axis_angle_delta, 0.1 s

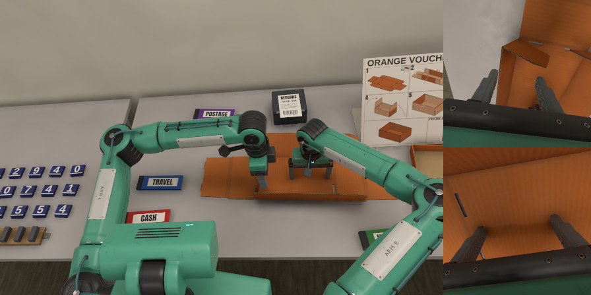R 617 -213 15, 2 0 -100, -14 99 0, 104. L 519 -83 132, 1 -9 -100, 99 11 0, 60. Base. Camera -134 -228 1070, 60 24 -76, 21 -97 -14

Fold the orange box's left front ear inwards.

right position: -0.4 0.0 -1.8; rotation: 0.18 0.90 0.41 1.0
left position: 2.9 2.3 1.3; rotation: 0.98 0.21 -0.01 1.9; gripper: 8.0
base: 0.0 0.0 0.0
